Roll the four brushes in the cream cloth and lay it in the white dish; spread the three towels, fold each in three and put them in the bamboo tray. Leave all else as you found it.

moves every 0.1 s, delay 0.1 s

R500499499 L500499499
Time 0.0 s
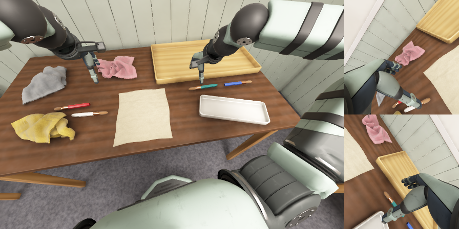C557 R523588356500600500469500595081t513490603i518589604m503590605r489590602e586526296 L432572340500600500531500405080t513510603i518411604m503411605r489410602e420511251 E482557

R501500500t500503501i500497501m500496500r500496500 L498501498t500497501i500503501m500504500r500504500
R502502502t500507501i500493501m500493500r500493500 L495505497500501500500t500493501i500507501m500507500r500507500
R505506505500501500500t500510501i500490501m500490500r500490500 L489511496500502500500t500490501i500510501m500510500r500510500
R508509509t500511500i500490500m500489500r500490500 L483517495500503500500t500489500i500510500m500511500r500510500
R511513512500502500500t500511500i500490500m500489500r500489500 L477522494500503500500t500489500i500510500m500511500r500511500
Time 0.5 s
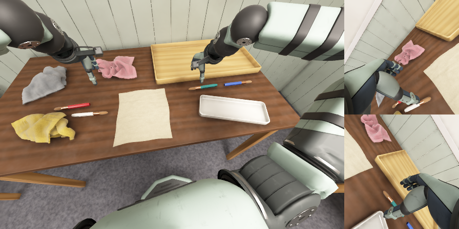C557 R525589358500600499470501595070t513498605i518580606m503581605r490581602e586527297 L429575340500600500529500404069t513502605i518420606m503419605r490419602e418511251 E482557

R513515515501503500500t500510500i500490500m500489500r500490500 L473527493501504500500t500490500i500510500m500510500r500511500
R514516516t500512500i500494500m500496500r500494500 L472528493501505500500t500488500m500504500r500506500
R514516516500502500500t500501500i500501500r500499500 L471529492500505500500t500499500i500499500r500501500
R515516516500503500500t500501500i500499500m500498500r500498500 L471529492500504500500t500499500i500501500m500502500r500501500
R514516517t501510498i500493499m500496499 L471529492500504500500t500490498i500508499m500504499
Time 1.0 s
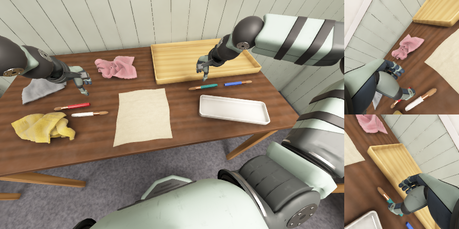C557 R532598366500600499474501596048t513510605i518571606m503571605r490571602e589532300 L415590336500600500521500402047t513490605i518429606m503429605r490429602e406517249 E482557

R515517517501502500500t502525495i500484498m500492499 L471529492500505500500t502475495i500516498m500508499
R514516516501502500500t500498500i500501500m500499500 L472529492500505500500t500501500i500500499m500501500
R514515515500502500500i500505501 L474527493500504500500t499511502i500493501
R512513514500502500500i500508501m500503501 L476524494500504500500t499515502
R509510510 L482518495
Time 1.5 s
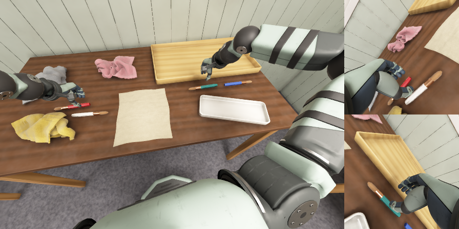C557 R539607375500600500477500597040t513514604i518567606m503567605r490569602e590537303 L401605333500600500513500401040t513486605i518433605m503433605r490431602e395526246 E482557

R506507506501501500500m500501500 L488512496501502500500m500499500
R504503502 L493505497
hold
L500499499
hold
hold
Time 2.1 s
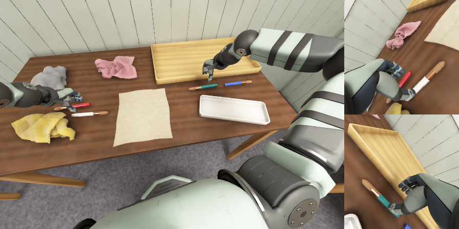C557 R542609378500600500479500598045t513511604i518569606m503568605r490569602e590539304 L396609332500600500511500401046t513490605i518431606m503431605r490431602e391530244 E482557

hold
hold
R500498498 L500499498
hold
L500499498
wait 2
R500503499 L501503499
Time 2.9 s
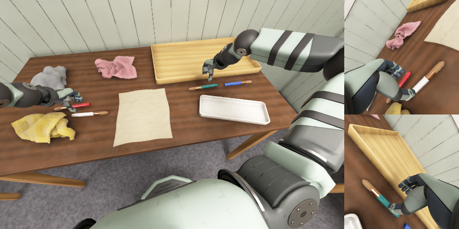C557 R542609378500600500479500598045t513511604i518569606m503568605r490569602e590539304 L396609332500600500511500401046t513490605i518431606m503431605r490431602e391530244 E482557

R500507499 L501507499
R499515500 L501515499e496510506
R499521501 L501521499
R500525500 L501525499
R500523500 L501523499
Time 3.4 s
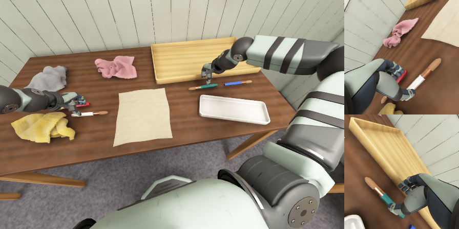C557 R541617378500600500479500598045t513511604i518569606m503568605r490569602e589542306 L396618332500600500511500401046t513490605i518431606m503431605r490431602e389534247 E482557

R500518500 L502517498
R500511500 L502511498
R500504499 L501505499
hold
hold
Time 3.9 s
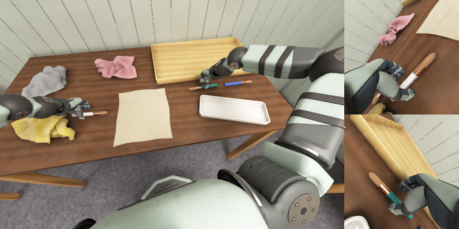C557 R541623379500600500479500598045t513511604i518569606m503568605r490569602e589544307 L397623332500600500511500401046t513490605i518431606m503431605r490431602e388537249 E482557

hold
R500500499 L500500499
R500502499 L500502499
R500504499 L500504499
R500504499 L500504499
R500504499 L500504499
R500504499 L500504499
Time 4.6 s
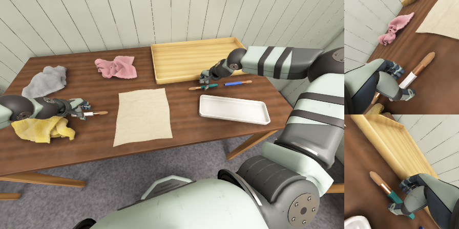C557 R541625379500600500479500598045t513511604i518569606m503568605r490569602e589545308 L397625332500600500511500401046t513490605i518431606m503431605r490431602e388537249 E482557

R500504499 L500504499
R500504499 L500504499
R500504499 L500504499
R501504499 L500504498
R501503499 L500503498
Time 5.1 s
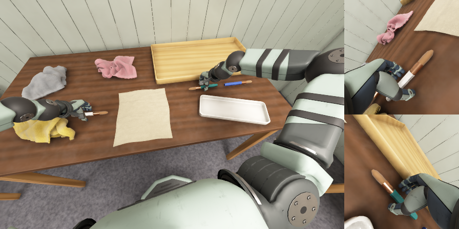C557 R541627379500600500479500598045t513511604i518569606m503568605r490569602e589546309 L397627332500600500511500401046t513490605i518431606m503431605r490431602e388539250 E482557

R500498499 L500499499
Li500500499
hold
hold
hold
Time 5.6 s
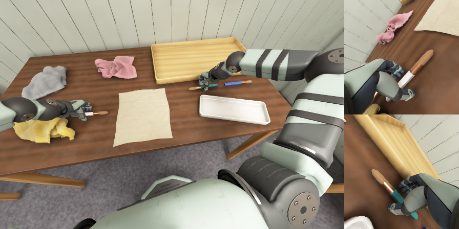C557 R541627379500600500479500598045t513511604i518569606m503568605r490569602e589546309 L397627332500600500511500401046t513490605i518431605m503431605r490431602e388539250 E482557

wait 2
R500501499
R500502499
R501502500
R501502500 L500500498
R500502500
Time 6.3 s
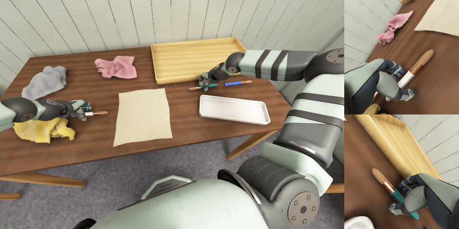C557 R541628379500600500479500598045t513511604i518569606m503568605r490569602e588546309 L397627332500600500511500401046t513490605i518431605m503431605r490431602e388538250 E482557

R500502500
R500499499
hold
hold
hold
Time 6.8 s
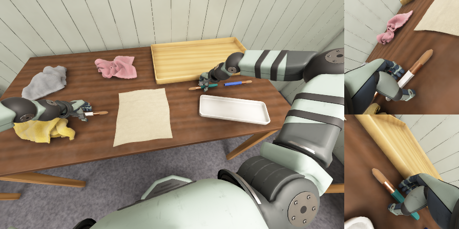C557 R541628379500600500479500598046t513510604i518569606m503568605r490569602e588547309 L397627332500600500511500401046t513490605i518431605m503431605r490431602e388539250 E482557

Lt500499500
Li500500501
Rt500504500i500497500m500497500r500497500 Lt500497500i500503500m500503500r500503500
Rt500505500i500495500m500495500r500495500 L500499499t500495500i500505500m500505500r500505500
R500498499t500505500m500495500r500495500 Li500505500r500505500
Rt500504500i500494500m500495500r500495500 Lt500495500i500505500m500505500r500505500
Rt500504500i500494500m500495500r500495500 Lt500496500i500504500m500505500r500505500
Rt500504500i500494500m500495500r500495500 L500499498t500496500i500505500m500505500r500505500
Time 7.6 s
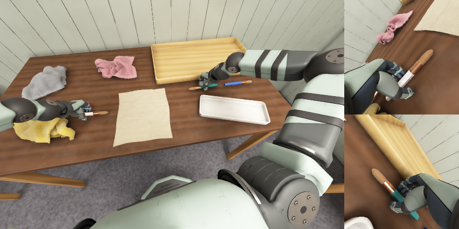C557 R541628379500600500479500598034t513516604i518562606m503562605r490562602e588546309 L397627332500600500511500401035t513485605i518438605m503438605r490437602e388538250 E482557

Rt500504500i500494500m500495500r500495500 Lt500496500i500504500m500505500r500505500
Rt500504500i500494500m500495500r500495500 Lt500496500i500504500m500504500r500505500
Rt500504500i500494500m500495500r500495500 Lt500495500i500504500m500504500r500505500
Rt500504500i500493500m500495500r500495500 Lt500495500i500504500m500505500r500505500
Rt500504500i500493500m500495500r500495500 Lt500495500i500504500r500505500
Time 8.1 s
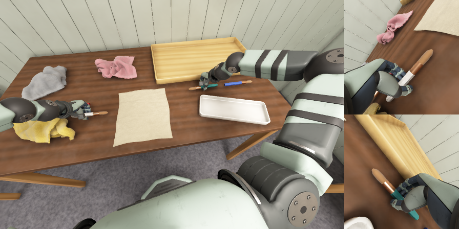C557 R541628379500600500479500598019t513521605i518553606m503554605r490555602e588546309 L397627331500600500511500401022t513479605i518444605m504445605r490445602e388538250 E482557

Rt500505500i500493499m500495500r500495500 Lt500495500i500504500m500505500r500505500
Rt499500500i500498499m500495500r500495500 Lt500495500i500504500m500505500r500505500
Rm500495500r500494500 Lt500497500i500505500m500505500r500505500
R501498499t500505499i500496499m500500499r500494500 Lt500500499i500503500m500499500r500501500
R501494499t501512497i500494498m500500499r500499499 L500499499t500492498i500502499m500501499r500501499
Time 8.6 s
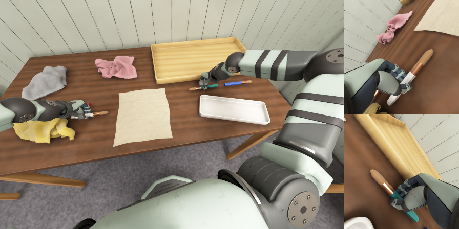C557 R541628379500600500479500598014t513521605i518548605m503548606r489547603e588546309 L397627331500600500511500401013t513476605i518449606m503450606r490451603e388538250 E482557

R500486499t501518495i499491497m500499498r500498499 L500498499t501486496i500504498m500502498r500502499
R499477498t501518495i499490497m500497499 L500496499t501482494i500506497m500504498
R498472497i499490496r500498499 L500494499t501484495i500508497
R494473496i499489496r501497499 L500493499t500486495m500505498
R486475492 L500493499
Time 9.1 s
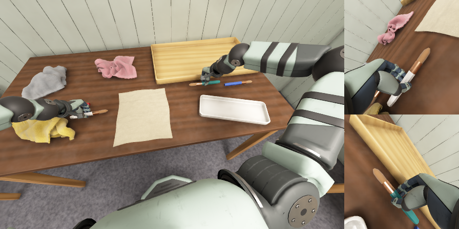C557 R541619378500600500479500598012t513524605i517548606m503548605r489547603e589543307 L397625331500600500511500401011t514473604i518448605m503450605r489451602e388538249 E482557

R475478486 L500493499
R468481482 L500493499
R464487479 L500493499
R465492479 L500493499
R467497479 L500493499
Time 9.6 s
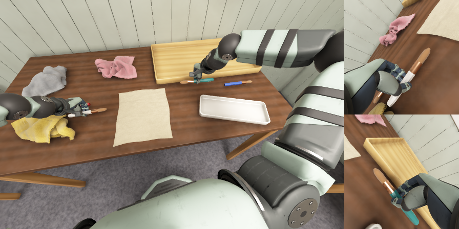C557 R526610371500600501479499598012t513524605i517548606m503548605r490546603e582535306 L397622332500600500511500401011t514473604i518448605m503450605r489451602e389536248 E482557

R468499479499501501500e478493507 L501493498
R469500477e476494507 L501494498
R469500476500501500500e474492506 L500494499
R468500475500501500500 L500494499
R469500475500501500500t500516496i500488496r500498499 L501494498500499500500
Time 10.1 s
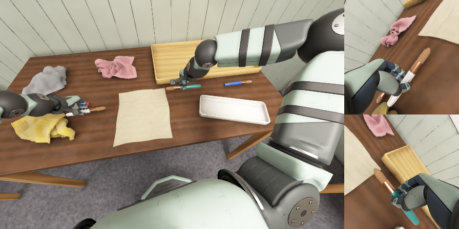C557 R509609359500600500480500598012t513524605i517548606m503548605r490546603e570530309 L397619331500600500511500401011t514473604i518448605m503450605r489451602e389535247 E482557

R469501475500501500500 L502494497
R469501475500501500500 L502493498
R469501475500501500500 L502494497500499500500
R469500476500501500500 L503495496
R470501477 L503495496t499486496r501503499
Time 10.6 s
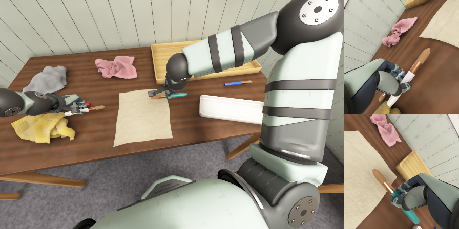C557 R493610347500600500482500598012t513524605i517548606m503548605r490547602e553524309 L398617330500600500512500401011t514473604i518448605m503450605r489451602e390533246 E482557

R470502478499501500500 L503494496
R470502480e467502497 L503494496500499500500
R470502482500501501500e467504497 L504494496
R471502484500501501500e468504496 L505495495500499500500
R472504487e468505495 L505494495
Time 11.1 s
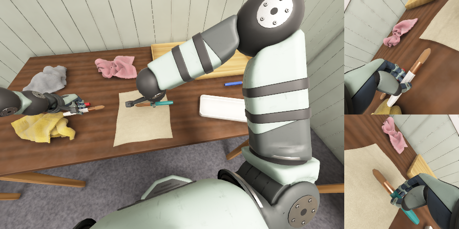C557 R477611336500600500484500599012t513524605i517548606m503548605r490547602e535523307 L399614329500600500513500401012t513474605i518449605m503450605r490452602e390531244 E482557

R473510489500501500500t499516495e468510496 L504494495
R475516492e469514499 L504495495500499500500
R478520495e472517500 L504496495
R483519497e478516501 L504496496
R489514498
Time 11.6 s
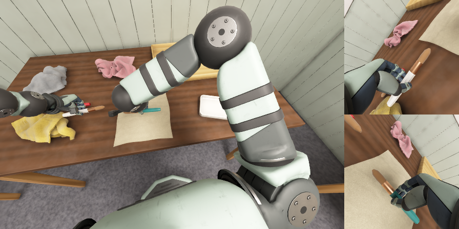C557 R463619332500600500485500599012t512524605i517548606m503548605r489547603e519528305 L401612326500600500515500401012t513474605i518449605m503450605r490452602e391530242 E482557

R495507499 L503498498
R499503499
hold
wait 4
R503499500 L502499500
hold
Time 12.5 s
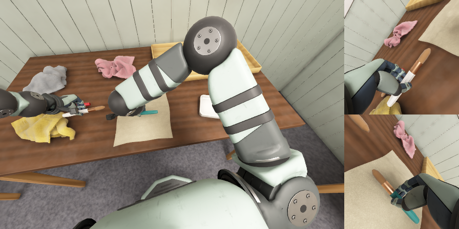C557 R461622332500600500485500599012t512524605i517548606m503548605r489547603e515532305 L401612326500600500515500401012t513474605i518449605m503450605r490452602e391529242 E482557

Lt498486495m501504499
hold
hold
R502502501500499500500
R503504502500498500500
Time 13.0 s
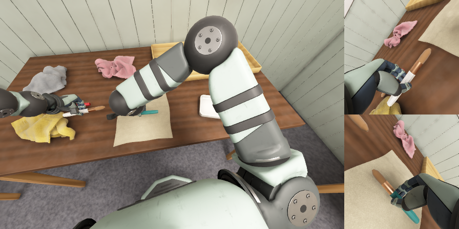C557 R461622332500600500485500599012t512524605i517548606m503548605r489547603e515531305 L401612326500600500515500401012t513474604i518449605m504450605r490452602e391529242 E482557

R504506502500498500500
R504506502500498500500
R504506503500498500500
R504506503500498501500
hold
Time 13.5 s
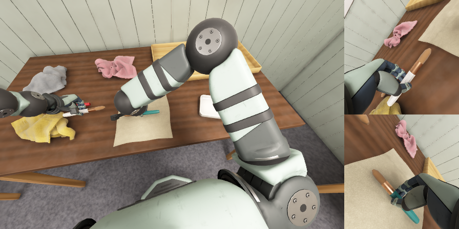C557 R462625334500600500481500598012t512524605i517548606m503548605r489547603e516533307 L401612326500600500515500401012t513474604i518449605m504450605r490452602e391529242 E482557

hold
hold
R501499499
R501501499
R502502500
R502503500
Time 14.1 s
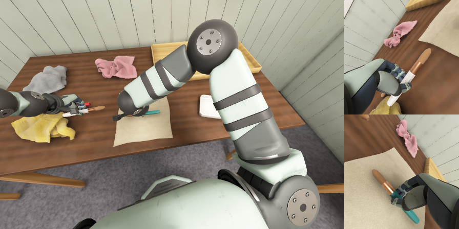C557 R463626334499600500480500598012t512524605i517548606m503548605r489547603e517534308 L401612326500600500515500401012t513474604i518449605m504450605r490452602e391529242 E482557

R501503499
R501504499
R501503499
R501499499
Rt501516495i500489495m500498499r500499499
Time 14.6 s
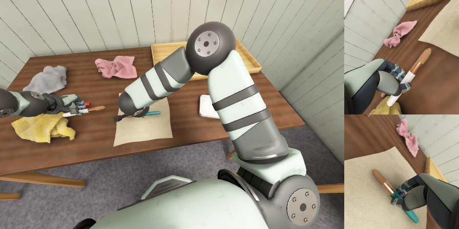C557 R463628334499600500480500598012t512523605i517547606m503548605r489547603e517535308 L401612326500600500515500401012t513474604i518449605m504450605r490452602e391529242 E482557

hold
hold
hold
hold
Rt501514496i498491497r500499500
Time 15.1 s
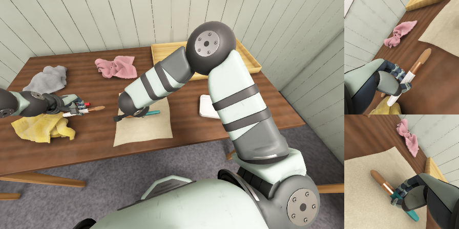C557 R463627334499600500480500598012t512523605i519547605m503548605r489548602e517534308 L401612326500600500515500401012t513474604i518449605m504450605r490452602e391529242 E482557

Rt501506499i499496499m500499500
R501498500t500499500i501500500m500501500r500500499
Ri501500500r500501500
Ri500501500m500501500
Rt500500499m500501500r500502500 Lt500486496i499508497m500504498
